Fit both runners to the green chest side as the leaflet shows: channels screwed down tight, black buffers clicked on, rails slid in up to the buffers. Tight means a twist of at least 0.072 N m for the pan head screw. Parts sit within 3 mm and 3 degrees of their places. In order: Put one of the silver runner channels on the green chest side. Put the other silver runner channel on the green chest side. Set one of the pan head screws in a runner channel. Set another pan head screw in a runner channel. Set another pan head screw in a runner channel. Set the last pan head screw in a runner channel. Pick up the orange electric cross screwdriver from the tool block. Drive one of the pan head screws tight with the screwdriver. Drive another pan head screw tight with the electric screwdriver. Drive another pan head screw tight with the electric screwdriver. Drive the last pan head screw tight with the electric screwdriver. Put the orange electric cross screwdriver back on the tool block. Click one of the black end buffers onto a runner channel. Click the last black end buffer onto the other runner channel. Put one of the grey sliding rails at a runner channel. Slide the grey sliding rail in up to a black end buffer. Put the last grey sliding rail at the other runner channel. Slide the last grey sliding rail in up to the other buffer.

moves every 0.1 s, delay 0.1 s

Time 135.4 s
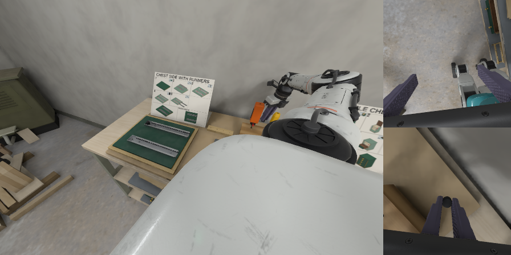C541 R613617410495599516595500532019e596534328 L414556213500600500553500585128e406514143 E442541

R475465510
R463479515
R454491519
R450496520
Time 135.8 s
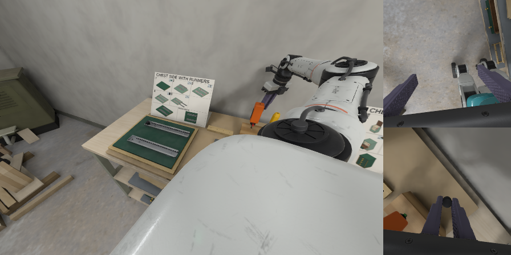C541 R601604415495599516595500532019e593530331 L414556213500600500553500585128e406514143 E442541

R449497519500499500500
R449498513500498500500
R448500505500497501500e492506509
R448502496500494501500
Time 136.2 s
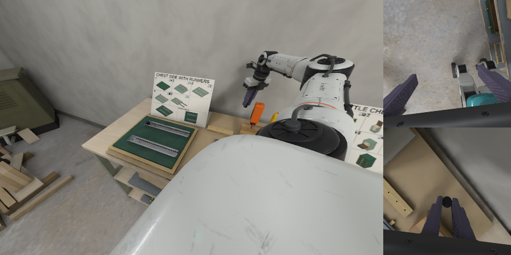C541 R578603421495599516594499534019e587532336 L414556213500600500553500585128e406514143 E442541

R449504489500493500500
R449505485500492500500
R449506483500492501500
R450506482500492501500
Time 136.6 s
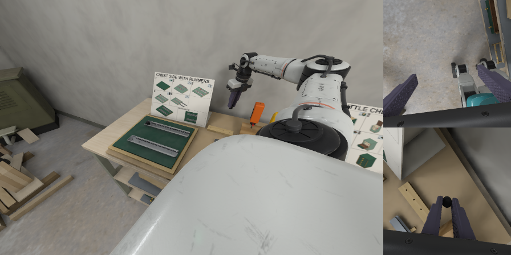C541 R555604417494599515590499544019e587531337 L414555213500600500553500585128e406514143 E442541

R450506482499492501500
R450506483499492501500
R450506483500492501500
R450506482500491500500
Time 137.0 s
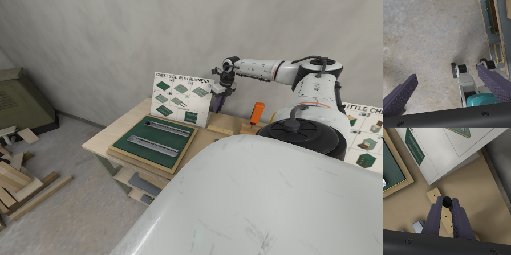C541 R533607409491599514584500555019e583533340 L414555213500600500553500585128e406514143 E442541

R450506482500491500500
R450506483499492501500
R450506483499492501500
R450506482500492500500
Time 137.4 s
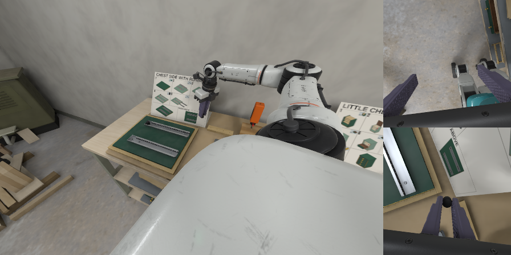C541 R510610401489599512576501565019e574538346 L414555213500600500553500585128e406514143 E442541

R450506482501492500500
R450506483500492501500
R450506483500492501500e468510512
R450506483500492500500e464508511
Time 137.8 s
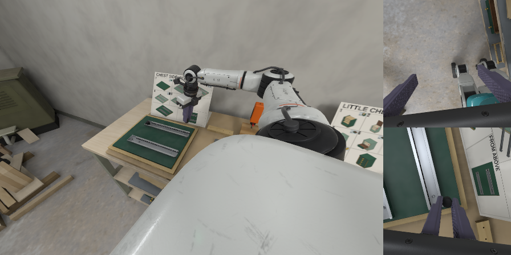C541 R488613393487599511567501574019e561543351 L414555213500600500553500585128e406514143 E442541

R450505483500492500500
R450506482500492500500
R450506482501492501500
R450506482501492501500
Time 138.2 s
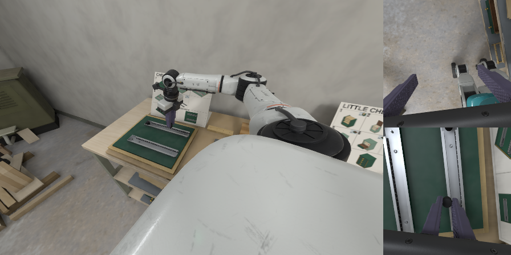C541 R465615385486599509557500582019e543548354 L414555213500600500553500585128e406514143 E442541

R450506482500492501500
R450506483500492500500
R451506483500492500500
R451506484501492501500
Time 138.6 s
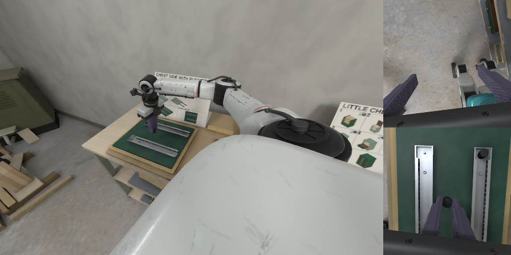C541 R443618377486599507546501589019e523551353 L414555213500600500553500585128e406514143 E442541

R453506488501493501500
R460507496500496501500
R468508504500498501500
R478506507
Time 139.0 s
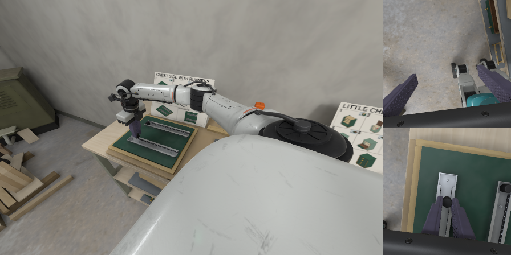C541 R422622373484599505538501592019e504553346 L414555213500600500553500585128e406514143 E442541

R486504507
R494502504
hold
R500500501501500500500
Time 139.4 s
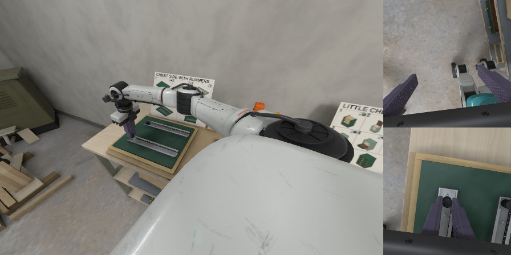C541 R418623375484599506538501592019e499552344 L414555213500600500553500585128e406514143 E442541

hold
R499501500
R496504502
R493508503
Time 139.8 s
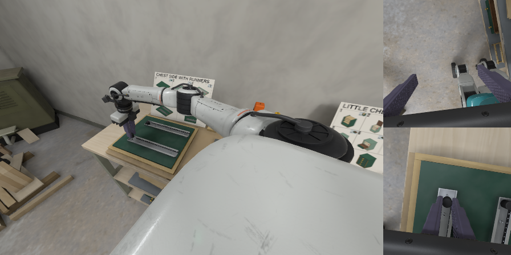C541 R418623375484598507538500592019e498553343 L414555213500600500553500585128e406514143 E442541

R494508502501500499500
R498507501
R500506501
R500507500
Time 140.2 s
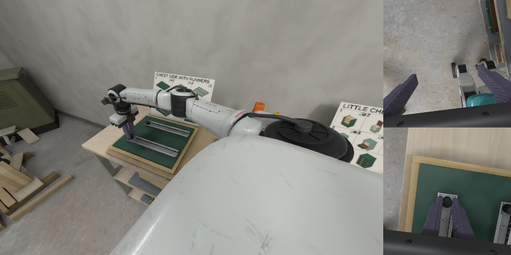C541 R416627376485599507538499592019e494553341 L414555213500600500553500585128e406514143 E442541

R500508500
R500508501
R500507501
R500509501
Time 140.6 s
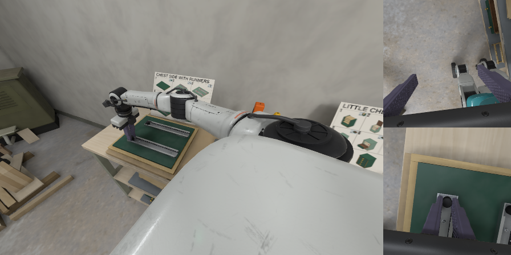C541 R416629376485599507538499592019e494555340 L414555213500600500553500585128e406514143 E442541

R501511501500500500500
R501513501
hold
hold
